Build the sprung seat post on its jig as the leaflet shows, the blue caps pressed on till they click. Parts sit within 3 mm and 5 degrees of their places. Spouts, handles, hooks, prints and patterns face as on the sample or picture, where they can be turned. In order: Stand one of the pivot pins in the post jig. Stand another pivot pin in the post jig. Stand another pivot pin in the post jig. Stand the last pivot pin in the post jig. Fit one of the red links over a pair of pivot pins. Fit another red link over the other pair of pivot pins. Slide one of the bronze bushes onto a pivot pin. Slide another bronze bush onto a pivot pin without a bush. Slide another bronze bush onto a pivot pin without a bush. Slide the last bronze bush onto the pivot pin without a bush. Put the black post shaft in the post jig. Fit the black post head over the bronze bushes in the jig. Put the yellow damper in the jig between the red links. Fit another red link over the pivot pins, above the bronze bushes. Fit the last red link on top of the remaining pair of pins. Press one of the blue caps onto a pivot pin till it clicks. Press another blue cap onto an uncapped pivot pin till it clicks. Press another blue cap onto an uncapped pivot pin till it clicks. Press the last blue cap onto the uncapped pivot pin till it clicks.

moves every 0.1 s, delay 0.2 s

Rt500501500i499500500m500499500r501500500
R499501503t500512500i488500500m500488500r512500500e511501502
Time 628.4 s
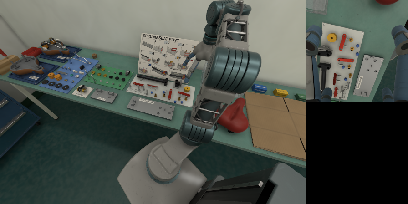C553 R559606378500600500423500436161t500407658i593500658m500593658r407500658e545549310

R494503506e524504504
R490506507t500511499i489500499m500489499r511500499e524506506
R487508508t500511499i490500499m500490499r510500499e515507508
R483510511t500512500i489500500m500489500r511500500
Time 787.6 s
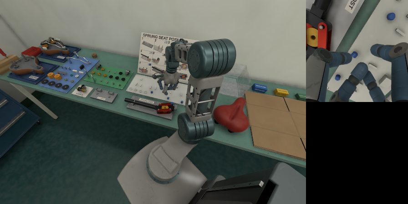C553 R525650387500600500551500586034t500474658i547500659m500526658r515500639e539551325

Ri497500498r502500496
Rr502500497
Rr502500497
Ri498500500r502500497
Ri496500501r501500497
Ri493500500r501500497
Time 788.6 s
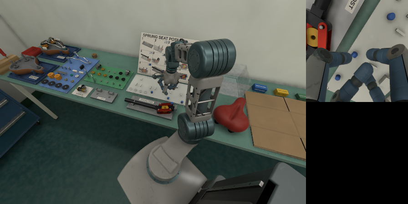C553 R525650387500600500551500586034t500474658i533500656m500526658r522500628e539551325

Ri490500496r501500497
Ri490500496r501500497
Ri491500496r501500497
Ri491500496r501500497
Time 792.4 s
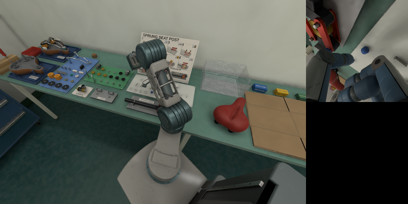C553 R525656387558574466551500586026t500478658i486500622m500522658r523500595e498569360

R499518499500494500500
R500514499500495501500
R500510500500497501500
R500506500
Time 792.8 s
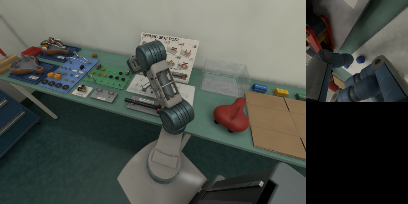C553 R525664387561574471543500590026t500478658i486500622m500522658r523500595e498571359

R499502500501499500500
hold
hold
Rt500502500m500498500
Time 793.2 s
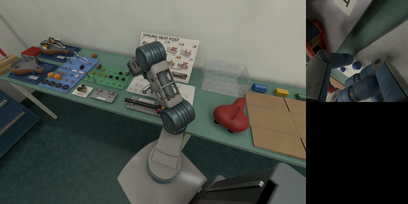C553 R525666387561574472541500591026t500478658i486500622m500522658r523500595e498571359

Rt500506501m500495500
Rt500506501
Rt500508499m500494499
Rt500511497m500493498
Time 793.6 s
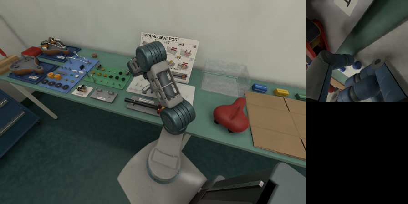C553 R525666387561574473541499591018t500482659i486500622m500519658r523500595e498571359

Rt500511496m500493497
Rt500511496m500492497
Rt500512495
hold
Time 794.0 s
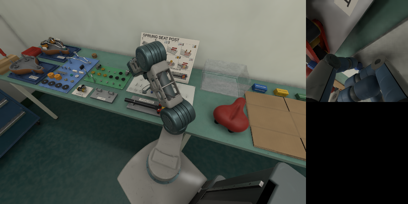C553 R525666387561574473541500591010t500489657i486500622m500518658r523500595e498571359

Rt500509495m500489495
Rt500507496
Rm500487494
hold
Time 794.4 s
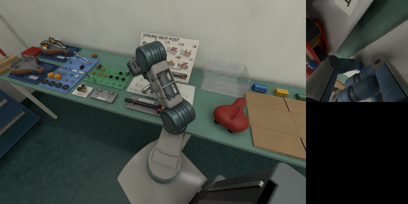C553 R525666387561574473541499591009t500492657i486500622m500520659r523500595e498571359

R500499500
R500495500
R500490500
R500492500
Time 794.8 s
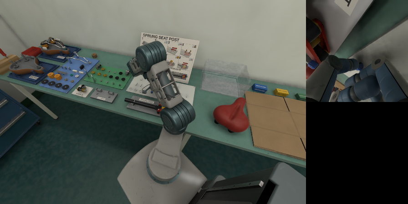C553 R525665387561574473541500591009t500492657i486500622m500520659r523500595e498570359

hold
hold
R501498500501498507500e519492488
R502496499502496515500
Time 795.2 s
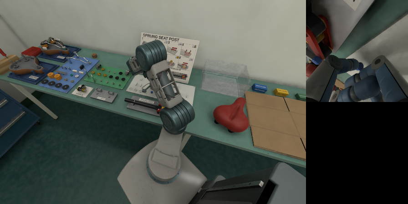C553 R525663387561574473541500591009t500492657i486500622m500520659r523500595e498570358

R505495498503495519500
R503496499503495519500
R502496500503495519500
R504496500503495519500
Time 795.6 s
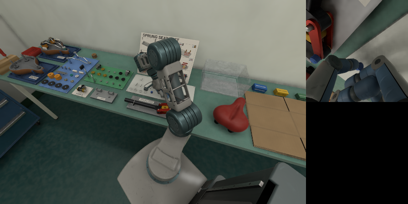C553 R525662387546586479535504594009t500492657i486500622m500520659r523500595e510564351

R505497499503495520500
R505498499503496520500
R505499499503496519500
R505499499503495519500
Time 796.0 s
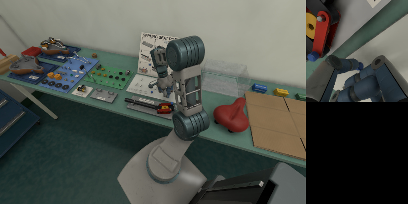C553 R526661387520597486525509596009t500492657i486500622m500520659r523500595e529557339

R506499499503495520500
R506500499503495520500
R506500500504495519500
R505500500504495519500
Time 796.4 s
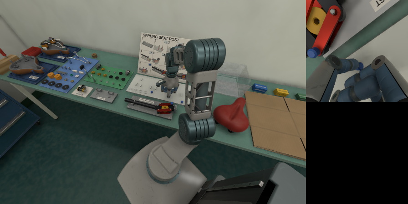C553 R527661386497599490517510598009t500492657i486500622m500520659r523500595e538555335

R506500499503495520500
R506501500503495520500
R505502500503495519500
R505503499503495519500
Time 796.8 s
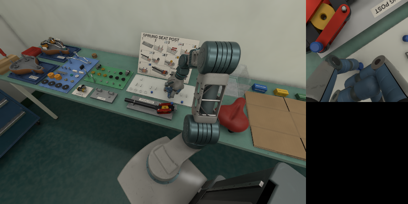C553 R529661386468594494505508600009t500492657i486500622m500520659r523500595e551557333

R505503500503496519500
R505503500503496519500
R504504500503495519500
R502505500503495518500
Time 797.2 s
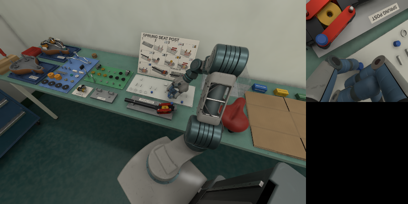C553 R530662386444583495497504600009t500492657i486500622m500520659r523500595e562563338

R501508500502497511500
R500510499
R499507499500500501500
R500503500
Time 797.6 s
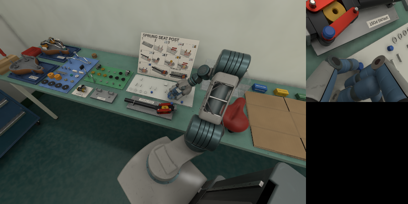C553 R530664386431572494492500600009t500492657i486500622m500520659r523500595e570571344

hold
hold
hold
R500502500
R500504500
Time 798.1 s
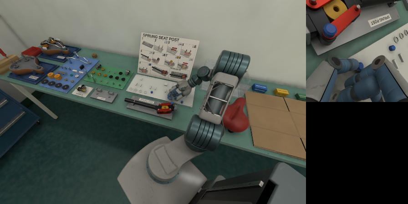C553 R530665386431572494492500600009t500492657i486500622m500520659r523500595e570571344

hold
R500500500
hold
hold
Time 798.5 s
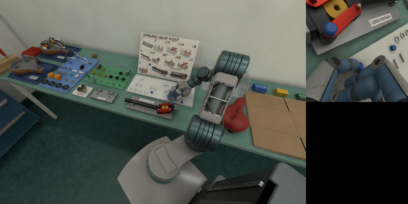C553 R530666386431572494492500600009t500492657i486500622m500520659r523500595e570572344

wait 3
Rt500503498m500492496
Rt500494500m500504500
hold
Rt500494499
Rt500494499m500504500
